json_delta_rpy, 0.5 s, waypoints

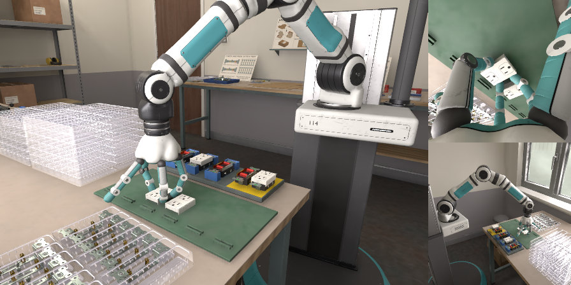R 566 -339 776, 0 0 -100, 17 99 0, 43, tips 0 -30 147, 118 -38 124, 18 24 147, -17 24 147, -119 -38 123. Base. Camera 1071 61 1103, -85 -43 -30, -45 89 0

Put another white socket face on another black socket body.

{"arm": {"position": {"x": -30.3, "y": 11.1, "z": 47.8}, "rotation": {"roll": -0.1, "pitch": -0.1, "yaw": -29.2}, "grip": 0.18, "thumb": {"thumb_x": 0.0, "thumb_y": 10.0, "thumb_z": -4.1}, "index": {"index_x": 1.4, "index_y": -0.4, "index_z": -1.2}, "middle": {"middle_x": -4.2, "middle_y": -7.3, "middle_z": -3.3}, "ring": {"ring_x": 4.8, "ring_y": -7.6, "ring_z": -3.5}, "little": {"little_x": -1.0, "little_y": -0.2, "little_z": -0.9}}, "base": {"forward": 0.1, "left": 0.0, "turn_left": 0.0}}
